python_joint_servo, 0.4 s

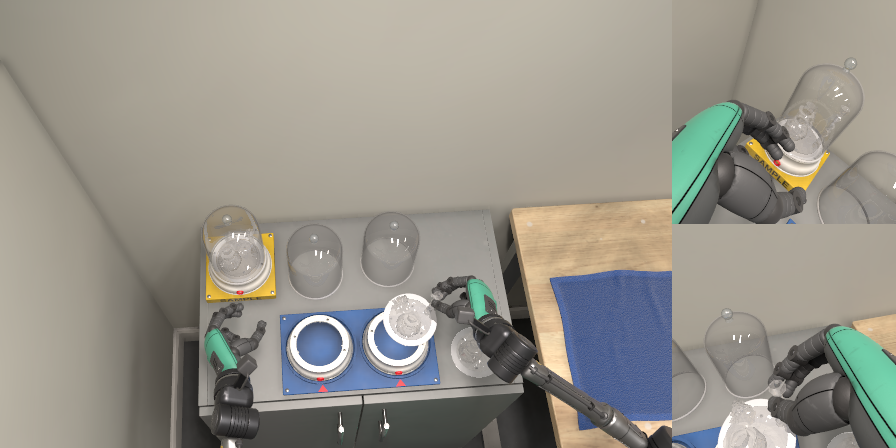R joints 26 32 -36 122 6 -77 98, 521 -89 195, 39 51 -76, 80 -61 0, 4, tips 15 37 124, 23 57 126, 6 55 125, -10 42 56, -22 42 51. L joints 7 43 -11 109 17 -38 98, 576 263 171, 60 -61 -52, -71 -70 0, 36, tips 15 -21 124, 24 -72 125, 6 -72 125, -10 -40 66, -22 -39 60. Torso joints 318. Camera 136 219 1406, 43 -12 -90, -25 -97 1
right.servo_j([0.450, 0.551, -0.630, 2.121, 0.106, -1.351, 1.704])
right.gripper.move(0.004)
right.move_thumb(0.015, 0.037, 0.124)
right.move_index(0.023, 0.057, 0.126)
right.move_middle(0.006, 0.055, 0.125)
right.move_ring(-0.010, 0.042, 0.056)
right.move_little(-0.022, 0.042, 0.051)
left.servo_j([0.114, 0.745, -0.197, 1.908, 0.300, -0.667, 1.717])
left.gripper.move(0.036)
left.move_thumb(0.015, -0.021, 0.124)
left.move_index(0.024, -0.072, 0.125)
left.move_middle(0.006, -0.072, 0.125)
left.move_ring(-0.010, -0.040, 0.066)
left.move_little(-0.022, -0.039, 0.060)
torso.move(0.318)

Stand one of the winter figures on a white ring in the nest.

right.servo_j([0.433, 0.422, -0.768, 2.103, -0.148, -1.498, 1.877])
right.gripper.move(0.000)
right.move_thumb(0.017, 0.050, 0.119)
right.move_index(0.022, 0.049, 0.123)
right.move_middle(0.005, 0.048, 0.121)
right.move_ring(-0.010, 0.044, 0.055)
right.move_little(-0.021, 0.041, 0.051)
left.servo_j([0.114, 0.743, -0.198, 1.908, 0.298, -0.667, 1.717])
left.move_ring(-0.010, -0.040, 0.065)
left.move_little(-0.021, -0.039, 0.060)
